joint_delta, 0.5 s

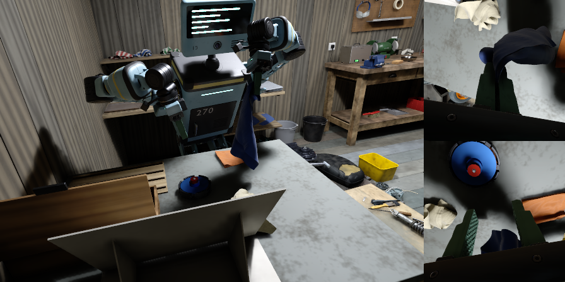R joints 152 59 -104 104 -63 88 142, 487 -284 223, 3 24 -97, -99 14 0, 44. L joints 154 12 -92 75 -70 80 -39, 562 -29 345, 32 -28 -91, -91 19 -38, 2. Torso joints 360. Base. Camera 1285 -496 558, -84 34 -42, 40 91 -7

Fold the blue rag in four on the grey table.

R492448496499483495540500 L452547472537498520485498 B500500500
